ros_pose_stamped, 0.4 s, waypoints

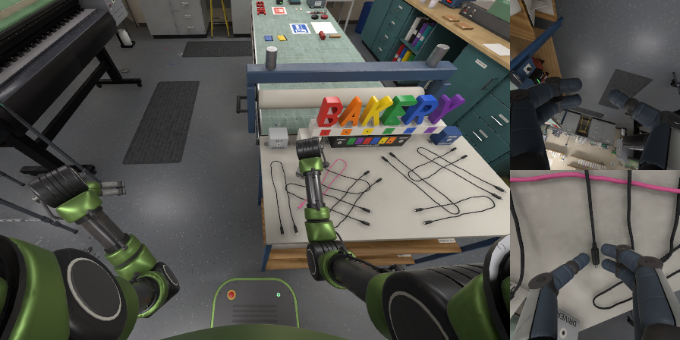R 596 -217 32, 0 1 -100, -85 53 0, 15, tips 0 -16 145, 12 16 146, -12 16 146. L 425 483 164, 48 -11 -87, -11 98 -19, 31, tips 0 25 130, 12 -24 131, -12 -24 131. Base. Head 0 55. Camera 105 1 750, 57 0 -82, 0 -100 0
right_pose: {position: {x: 0.5956, y: -0.2172, z: 0.0316}, orientation: {x: -0.487, y: 0.874, z: 0.003, w: 0.001}}
right_gripper: {position: 0.0152}
right_thumb: {thumb_x: 0.0000, thumb_y: -0.0162, thumb_z: 0.1448}
right_index: {index_x: 0.0115, index_y: 0.0164, index_z: 0.1458}
right_middle: {middle_x: -0.0115, middle_y: 0.0158, middle_z: 0.1458}
left_pose: {position: {x: 0.4255, y: 0.4826, z: 0.1641}, orientation: {x: -0.076, y: 0.964, z: -0.078, w: 0.243}}
left_gripper: {position: 0.0315}
left_thumb: {thumb_x: 0.0000, thumb_y: 0.0250, thumb_z: 0.1296}
left_index: {index_x: 0.0115, index_y: -0.0236, index_z: 0.1306}
left_middle: {middle_x: -0.0115, middle_y: -0.0236, middle_z: 0.1306}
base: {forward: 0.0000, left: 0.0000, turn_left: 0.000}
head: {pan: -0.001, tilt: 0.960}

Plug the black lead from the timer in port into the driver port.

right_pose: {position: {x: 0.5934, y: -0.2182, z: 0.0110}, orientation: {x: -0.482, y: 0.876, z: 0.001, w: 0.002}}
right_gripper: {position: 0.0197}
right_thumb: {thumb_x: 0.0000, thumb_y: -0.0191, thumb_z: 0.1457}
right_index: {index_x: 0.0115, index_y: 0.0185, index_z: 0.1464}
right_middle: {middle_x: -0.0115, middle_y: 0.0176, middle_z: 0.1465}
left_pose: {position: {x: 0.4253, y: 0.4821, z: 0.1644}, orientation: {x: -0.079, y: 0.964, z: -0.077, w: 0.244}}
left_gripper: {position: 0.0316}
left_thumb: {thumb_x: 0.0000, thumb_y: 0.0252, thumb_z: 0.1294}
left_index: {index_x: 0.0115, index_y: -0.0236, index_z: 0.1303}
left_middle: {middle_x: -0.0115, middle_y: -0.0236, middle_z: 0.1303}
base: {forward: 0.0000, left: 0.0005, turn_left: 0.000}
